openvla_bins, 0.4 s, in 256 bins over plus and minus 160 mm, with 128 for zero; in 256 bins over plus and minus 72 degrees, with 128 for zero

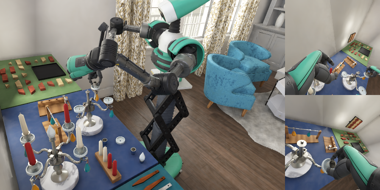R -303 -76 1267, -9 87 49, -99 -14 7, 17, tips 16 24 124, 16 67 126, 7 45 63, -11 43 56, -22 42 51. L -230 -92 754, -14 24 96, 99 2 14, 14, tips 15 -26 124, 16 -68 126, 6 -43 74, -10 -40 66, -21 -39 59. Base. Camera 891, 9 -85 -52

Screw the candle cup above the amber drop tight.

129 129 127 135 61 90 56 128 127 128 127 131 128 128 128 132 128 127 131 127 128 129 128 128 128 128 128 128 40 128 128 128 128 128 128 128 128 128 128 128 128 128 128 128 128 128 128
